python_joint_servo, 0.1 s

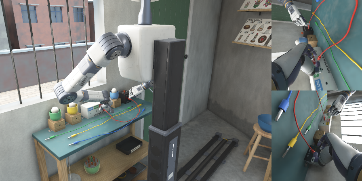R joints 48 68 -107 90 -131 -20 134, 456 -341 60, 68 -4 -73, 7 100 1, 14, tips 18 27 107, 17 67 108, 7 43 75, -10 40 66, -21 39 60. L joints 40 26 -97 96 -16 -37 17, 455 -31 63, 68 5 -74, -7 100 0, 14, tips 17 -27 106, 17 -67 108, 7 -44 74, -10 -40 66, -21 -39 60. Torso joints 840. Base. Camera -659 855 711, 63 -70 -34, -74 -67 1
right.servo_j([0.832, 1.184, -1.867, 1.565, -2.279, -0.343, 2.331])
right.gripper.move(0.014)
right.move_thumb(0.018, 0.027, 0.107)
right.move_index(0.017, 0.067, 0.108)
right.move_middle(0.007, 0.043, 0.075)
right.move_ring(-0.010, 0.040, 0.066)
right.move_little(-0.021, 0.039, 0.060)
left.servo_j([0.706, 0.452, -1.690, 1.667, -0.277, -0.642, 0.302])
left.gripper.move(0.014)
left.move_thumb(0.017, -0.027, 0.106)
left.move_index(0.017, -0.067, 0.108)
left.move_middle(0.007, -0.044, 0.074)
left.move_ring(-0.010, -0.040, 0.066)
left.move_little(-0.021, -0.039, 0.060)
torso.move(0.840)
base.move(0.000, 0.000, 0.000)

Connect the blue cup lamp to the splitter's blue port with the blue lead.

right.servo_j([0.546, 1.240, -1.543, 1.696, -1.832, -0.243, 1.878])
right.move_thumb(0.018, 0.026, 0.106)
right.move_index(0.018, 0.067, 0.107)
right.move_little(-0.021, 0.039, 0.059)
left.servo_j([0.628, 0.528, -1.647, 1.779, -0.363, -0.796, 0.391])
left.move_thumb(0.017, -0.027, 0.107)
